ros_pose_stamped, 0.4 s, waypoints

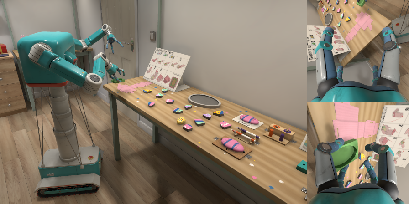R 459 18 123, 58 38 -72, 81 -30 50, 66, tips 0 -49 123, 31 0 121, 0 31 121, -44 0 123. L 420 402 272, 32 -70 -64, -90 -43 1, 126, tips 0 73 123, 73 0 123, 0 -73 123, -73 0 123. Base. Camera 492 -1494 615, 13 90 -42, 99 -14 1
right_pose: {position: {x: 0.4587, y: 0.0177, z: 0.1235}, orientation: {x: 0.715, y: 0.590, z: 0.371, w: 0.041}}
right_gripper: {position: 0.0662}
right_thumb: {thumb_x: 0.0000, thumb_y: -0.0489, thumb_z: 0.1232}
right_index: {index_x: 0.0307, index_y: 0.0000, index_z: 0.1214}
right_middle: {middle_x: 0.0000, middle_y: 0.0307, middle_z: 0.1214}
right_ring: {ring_x: -0.0442, ring_y: 0.0000, ring_z: 0.1230}
left_pose: {position: {x: 0.4197, y: 0.4017, z: 0.2724}, orientation: {x: 0.767, y: -0.484, z: 0.353, w: 0.230}}
left_gripper: {position: 0.1261}
left_thumb: {thumb_x: 0.0000, thumb_y: 0.0727, thumb_z: 0.1231}
left_index: {index_x: 0.0728, index_y: 0.0000, index_z: 0.1231}
left_middle: {middle_x: 0.0000, middle_y: -0.0728, middle_z: 0.1231}
left_ring: {ring_x: -0.0728, ring_y: 0.0000, ring_z: 0.1231}
base: {forward: 0.0000, left: 0.0000, turn_left: 0.000}

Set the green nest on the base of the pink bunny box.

right_pose: {position: {x: 0.5034, y: 0.0810, z: 0.0840}, orientation: {x: 0.720, y: 0.568, z: 0.394, w: 0.059}}
right_gripper: {position: 0.0523}
right_thumb: {thumb_x: 0.0000, thumb_y: -0.0424, thumb_z: 0.1230}
right_index: {index_x: 0.0304, index_y: 0.0000, index_z: 0.1217}
right_middle: {middle_x: 0.0000, middle_y: 0.0304, middle_z: 0.1217}
right_ring: {ring_x: -0.0342, ring_y: -0.0030, ring_z: 0.1224}
left_pose: {position: {x: 0.4200, y: 0.4017, z: 0.2723}, orientation: {x: 0.767, y: -0.484, z: 0.354, w: 0.230}}
base: {forward: -0.0005, left: 0.0000, turn_left: 0.000}
